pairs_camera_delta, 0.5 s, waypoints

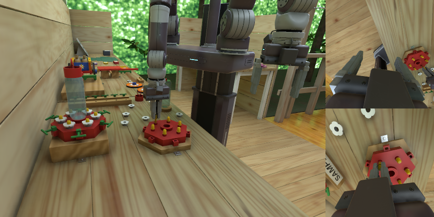R -29 27 798, -3 93 37, 94 -9 32, 10. L 308 -49 537, -4 93 36, -98 -11 18, 94. Base. Camera 405, 4 -93 -37

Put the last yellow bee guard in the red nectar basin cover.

R: position x=-1 y=+16 z=+6 rotation rx=-0.1 ry=+0.0 rz=+0.0 grip=-10 | L: position x=+0 y=+0 z=+0 | base forward=+0 left=+0 turn_left=+0.0
